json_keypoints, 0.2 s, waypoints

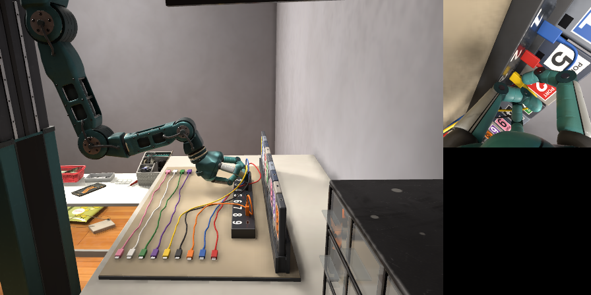R 590 110 52, 89 16 -42, 41 8 91, 26, tips 0 30 106, 15 9 136, -15 8 136. Base. Camera 759 -858 436, -23 93 -27, 97 24 -3
{"arm": {"points": [482.6, 90.8, 102.0, 580.6, 108.3, 31.1, 599.4, 112.1, 73.0], "thumb": [0.0, 29.7, 106.4], "index": [15.1, 8.7, 136.1], "middle": [-14.6, 8.4, 136.2]}, "base": [0.0, 0.0, 0.000]}

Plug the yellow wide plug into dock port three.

{"arm": {"points": [483.3, 91.0, 94.4, 583.3, 108.8, 28.6, 596.5, 111.6, 57.0], "thumb": [0.0, 29.1, 106.9], "index": [-8.0, -4.6, 114.6], "middle": [8.5, -4.8, 114.6]}, "base": [-0.1, 0.0, 0.000]}
